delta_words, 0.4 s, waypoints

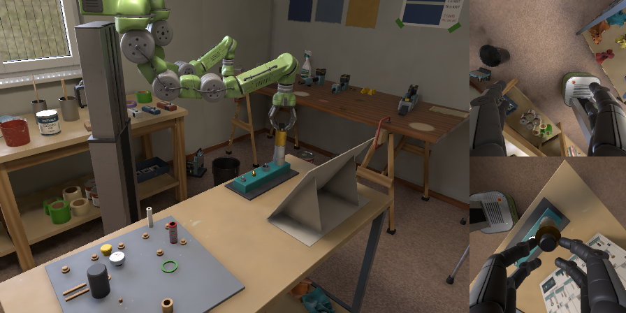R 212 512 1352, 0 100 -1, 100 0 -7, 33, tips 18 -24 147, 18 25 147, -18 19 145, -18 -19 145. L -28 519 1904, 0 100 0, 4 0 -100, 126, tips 18 74 147, 18 -74 147, -18 -74 147, -18 74 147. Base. Camera 751, 1 44 90, 100 -2 0

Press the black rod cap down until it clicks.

R up 10 close 1t500500500i500499500m500504501r500496501 L right 0 tipaway 0 B500500500
